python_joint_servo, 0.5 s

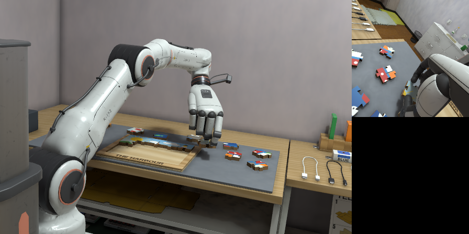R joints 11 45 52 -83 146 79, 631 -217 48, -1 -1 -100, -88 -47 1, 22, tips 24 37 155, 24 98 157, 9 61 94, -14 58 84, -30 58 76. Torso joints 310. Base. Camera -592 -445 434, 93 26 -24, 29 -95 8
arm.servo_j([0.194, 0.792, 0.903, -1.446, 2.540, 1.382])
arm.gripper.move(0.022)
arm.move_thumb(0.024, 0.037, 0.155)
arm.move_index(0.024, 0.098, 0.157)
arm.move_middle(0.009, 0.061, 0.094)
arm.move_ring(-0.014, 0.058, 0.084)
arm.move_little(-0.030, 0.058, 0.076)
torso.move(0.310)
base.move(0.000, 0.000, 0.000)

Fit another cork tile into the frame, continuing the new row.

arm.servo_j([-0.059, 0.469, 1.412, -1.216, 2.007, 1.538])
arm.gripper.move(0.008)
arm.move_thumb(0.025, 0.050, 0.150)
arm.move_index(0.026, 0.084, 0.152)
arm.move_middle(0.009, 0.064, 0.089)
arm.move_ring(-0.014, 0.060, 0.080)
arm.move_little(-0.030, 0.059, 0.073)
